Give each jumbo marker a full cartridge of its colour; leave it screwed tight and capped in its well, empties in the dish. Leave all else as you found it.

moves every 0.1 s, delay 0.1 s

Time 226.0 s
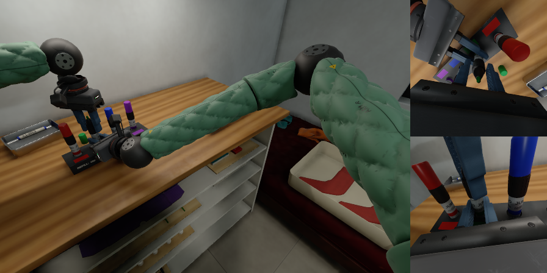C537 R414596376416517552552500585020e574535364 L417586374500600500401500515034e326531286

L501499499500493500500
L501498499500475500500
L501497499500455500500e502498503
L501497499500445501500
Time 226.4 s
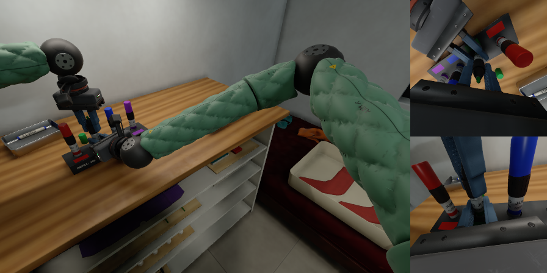C537 R414596376416517551552500585020e574535364 L417587374501600500402500479024e326531286

L501497499500445501500e503496504
L501498499500444500500
L501497499500444500500e502496502
L501496499500443500500
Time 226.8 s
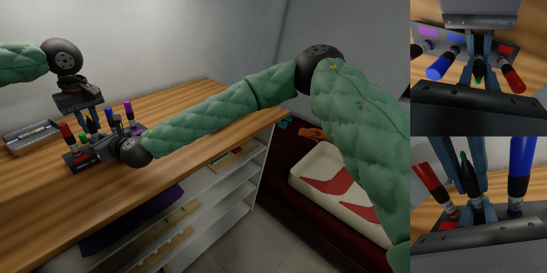C537 R414595376416517551552500585020e574535364 L417586374500600500440500420024e326529286

L501495499500444500500
L501494499500444500500e503496504
L501494499500445500500e503493503
L501495499500455500500e503494503
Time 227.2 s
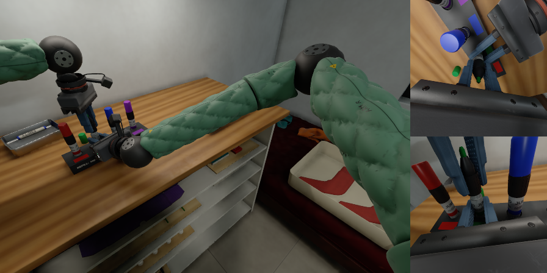C537 R414596376416517551552500585020e574535364 L417585374500600500528500404024e327527285

L501498499500479500500e502498503
L501498499500494500500
L501498499
hold
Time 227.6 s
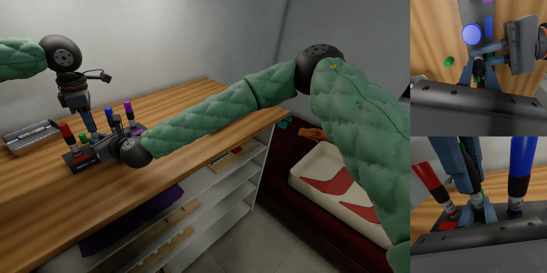C537 R414596376416517551552500585020e574535364 L417585374500600500546500411024e327526285

L501494499
L501488499
L500478502500501500500
L499467508500503500500
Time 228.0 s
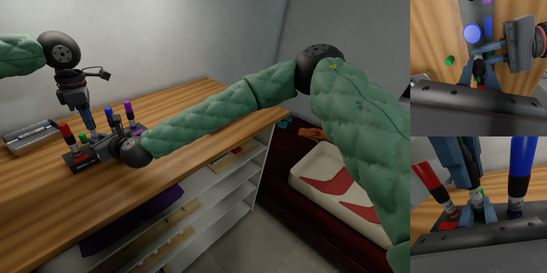C537 R414595376416517552552500585020e574535364 L417580374500600500545500411024e327524285

L495476520500506501500
L491503533500510501500
L489526541500512500500e511506524
L488538541500512500500
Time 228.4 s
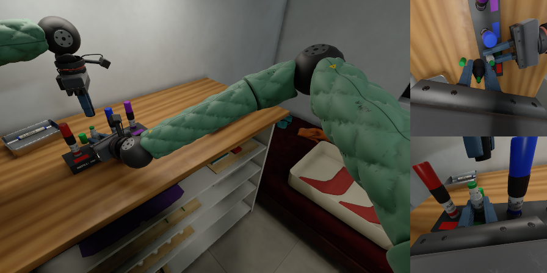C537 R413595376416517551552500585020e574535364 L413579387500600499533499406024e331524292

L490541537501511500500
L491541531501509500500
L493538523501507500500e509514520
L496537517501505500500e508512517
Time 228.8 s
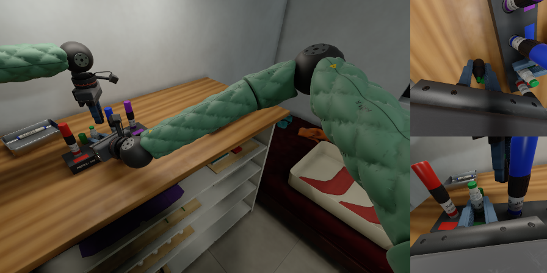C537 R414595375416517552552500585020e574535364 L409595399500600499521499402024e333528298

L498530510501503500500
L499521503
L501511499
hold
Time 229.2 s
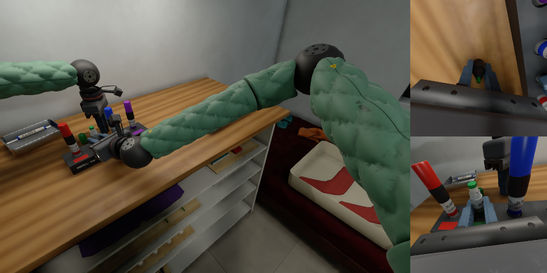C537 R414595375416517552552500585020e574535364 L408607403500600500517500402024e335532301

hold
hold
L501499499500500500512
hold
hold
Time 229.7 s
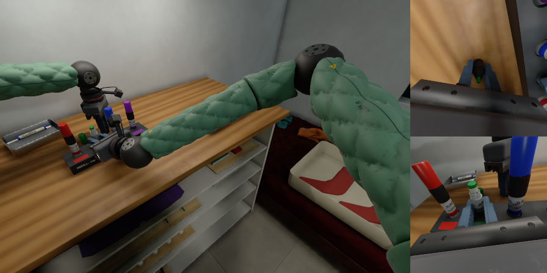C537 R414596375416517551552500585020e574535364 L408608403500600500517500402035e335532302

hold
L501497499
L501490499
L501481499
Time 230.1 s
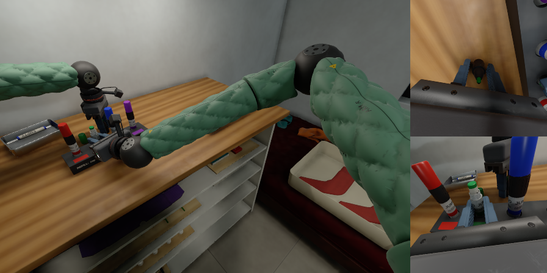C537 R414595375416517551552500585020e574535364 L408607403500600500517500402036e335532302

L501467499e504489502
L501455498
L502449494
L504449487
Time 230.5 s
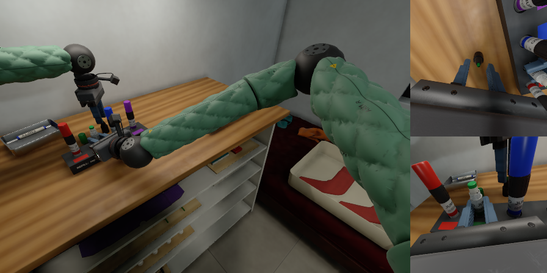C537 R414595375416517551552500585020e574535364 L408590402500600500517500402036e335526299

L508453475500499501500e497487490
L511460463500498501500e494489485
L514469454500497500500e491493481
L515482450500497500500
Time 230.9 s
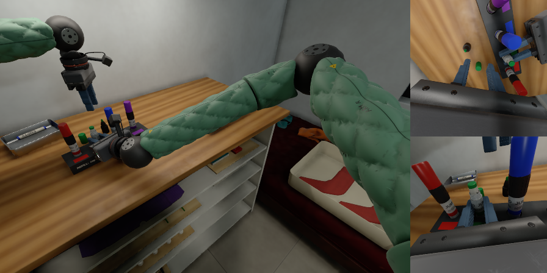C537 R414595375416517551552500585020e574535364 L412574389500600501520501402036e331522291

L514500455499497500500
L511516465
L507527480
L504530490e498510501
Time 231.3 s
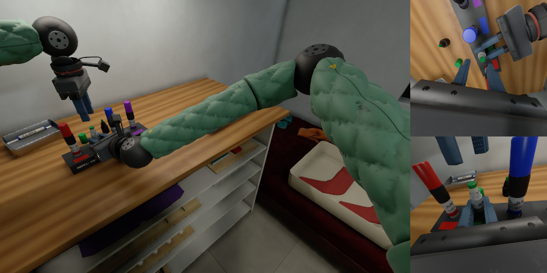C537 R414595376416517551552500585020e574535364 L417579374500600500522500403036e327525286

L502524496
L501513498
L501506499
hold
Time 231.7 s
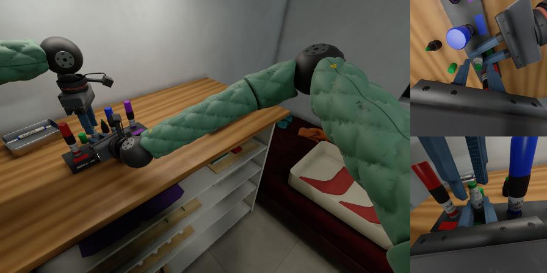C537 R414595376416517552552500585020e574535364 L417586373500600500523500403036e327527285

hold
hold
L501498499500500500464
hold
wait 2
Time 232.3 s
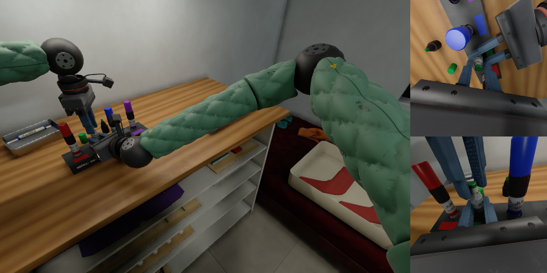C537 R414595376416517551552500585020e574535364 L417586374500600500522500403015e327527286

hold
hold
L501495499
L501489499
L501478499
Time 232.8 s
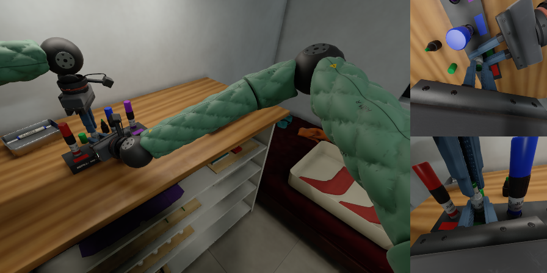C537 R414595376416517551552500585020e574535364 L417586374500600500522500403012e327527285

L502465499
L502456499501499500500e504486501
L501448499e504484500
L498449499501499499500e503488499
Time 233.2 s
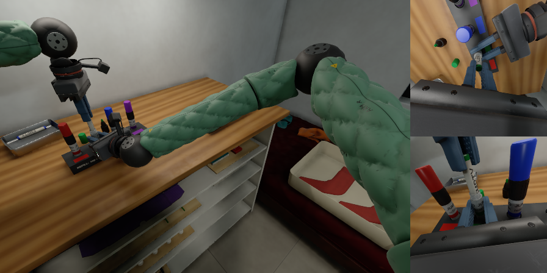C537 R414594376416516552552500585020e575535364 L417571373500600500523500403012e328522285

L493453500501498497500e500494496
L481466502502494491500e491505483
L465487504504489484500e479525466
L451505505507486479500e472541452
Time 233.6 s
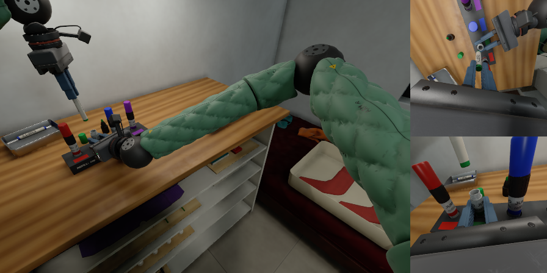C537 R413595376416517551552500585020e574535364 L411558374509600503529500404012e326521280

L446515506510484477500e473548446
L447519507511483477500e478545445
L445519508513483477500e482544442
L444518509515484478500
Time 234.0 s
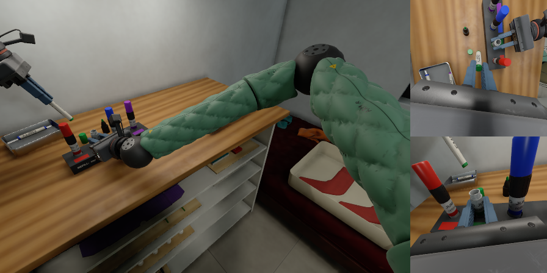C537 R414596376416517552552500585020e575535364 L385565378542587526553500415012e314544251

L444518509516483480500
L443519509517483481500
L445518508517484482500
L446521508517484483500e501524462
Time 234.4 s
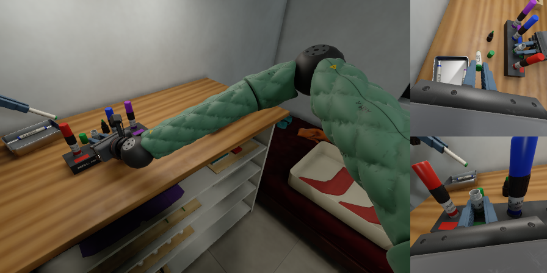C537 R414596376416517552552500585020e575536365 L361574382554563556572500431012e311558228

L452524508516486486500e502522472
L463524506513489490500e502516483
L480520502508494495500e501506494
L493514500e500500501
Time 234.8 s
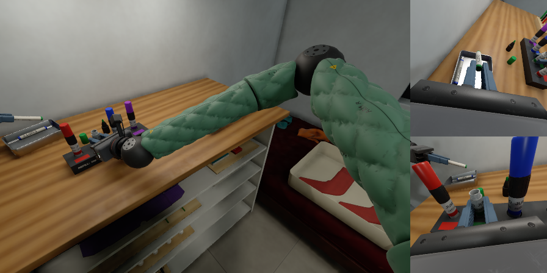C537 R414596376416517552552500585020e575536365 L345585385552543574582500442012e312566218

L499506499501499500500e499497503
Le499495505
hold
hold
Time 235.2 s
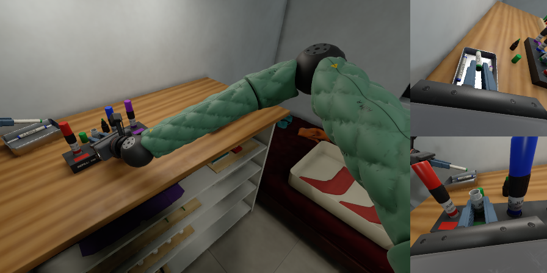C537 R414595376416517552552500585020e575535365 L344585385551542575582500443012e312564217

hold
L502502501
L503508502
L502517501
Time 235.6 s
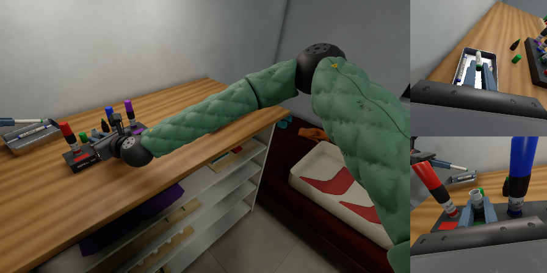C537 R414595376416517552552500585020e575535365 L345587386552542575582500443012e312563218

L501524499
L501522499
L501515499
L501506499
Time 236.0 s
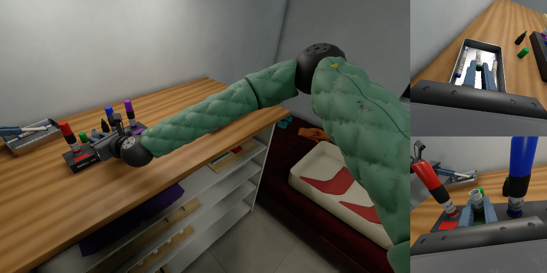C537 R414595376416517552552500585020e575535365 L345596386552542575582500443012e312563218

hold
L502498499
hold
L502501500500500500520
hold
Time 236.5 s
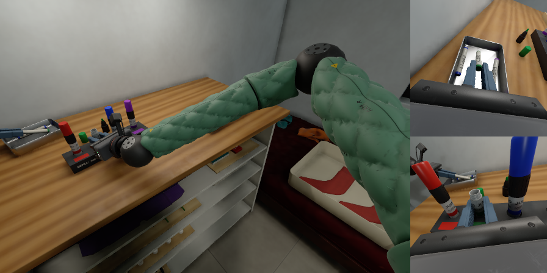C537 R414595376416517552552500585020e575535365 L345598386551542575582500443016e312563219

hold
hold
L501496498
L501489498
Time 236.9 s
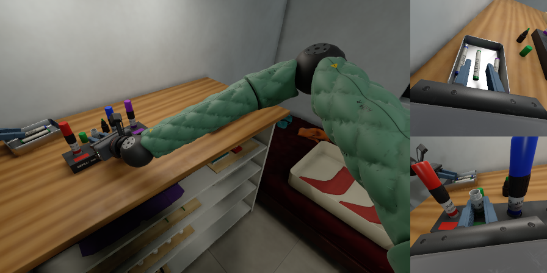C537 R414595376416517552552500585020e575535365 L345598386551542575582500443032e312563219

L502479499
L506463501499501501500e500499508
L513453503
L528454507497503502500
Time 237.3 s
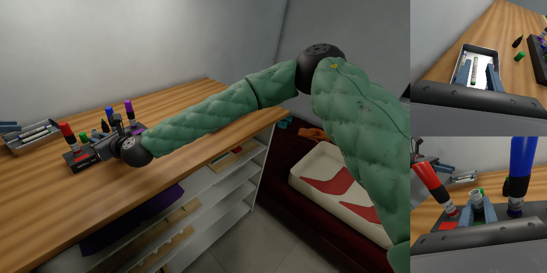C537 R414595376416517552552500585020e575535365 L347585387552543574582500443032e312564220

L543468511495505504500
L556479515493507506500
L561489516493507506500
L561495516493507506500
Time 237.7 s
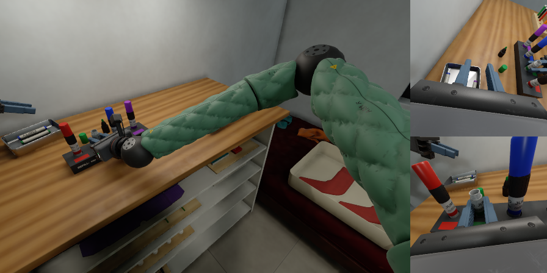C537 R414595376416517551552500585020e575535365 L368576393554553565577500436032e311556234

L563497516493507506500e506475553
L562498516493507507500e508472554
L563496516493507507500e511470556
L562497516493507507500e515472559
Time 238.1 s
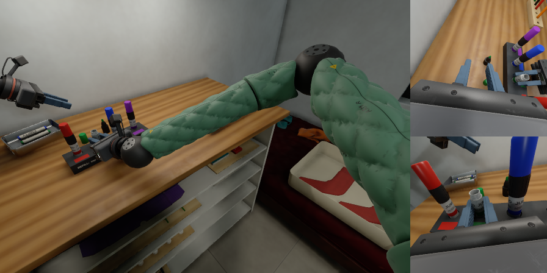C537 R414595376416517552552500585020e575535364 L391576399555564554571500429032e313548249

L563497517494507507500e519471561
L561498517494507507500e523471561
L562498516494507508500e528469562
L562498516494507508500e532472562
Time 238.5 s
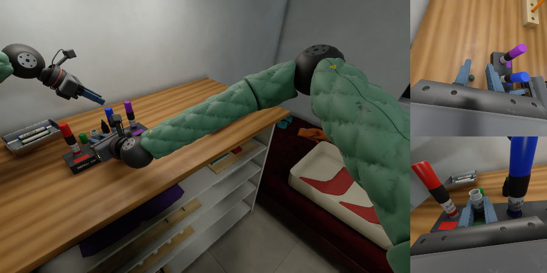C537 R414596376416517551552500585020e575535364 L420576407552575541562500421032e323532279

L562497516495507508500e536473561
L560496516495507508500e539474558
L560496516495507508500e544476558
L560497517495507508500e547481557
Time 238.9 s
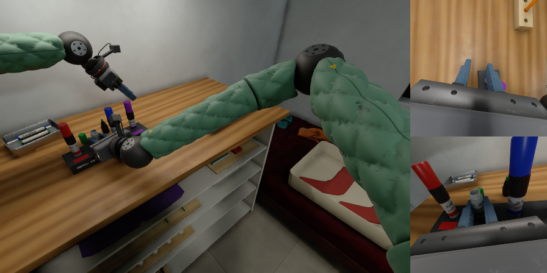C537 R414595375416517551552500585020e574535364 L442576414547583530554500416032e334523297

L560497517495507508500e551482555
L561497516496507508500e555483553
L560497516496507509500e558486550
L561497517496507509500e562489549
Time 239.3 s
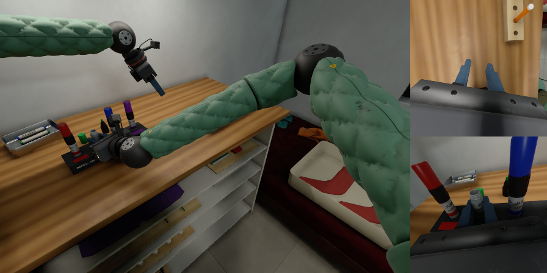C537 R413595375416517551552500585020e574535364 L470575422538591518544500410032e361511323

L561497517497506509500e565491546
L559497517497506509500e567494542
L560496517497507509500e571497540
L561496517497507509500e575500537
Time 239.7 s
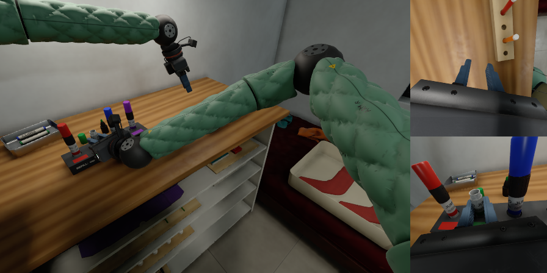C537 R413596375416517551552500585020e573535364 L495574430527596510535500406032e388506340

L560497517498507509500e576503533
L560497517498507509500e579507530
L559496517498507509500e582510526
L558497517498507510500e585515522
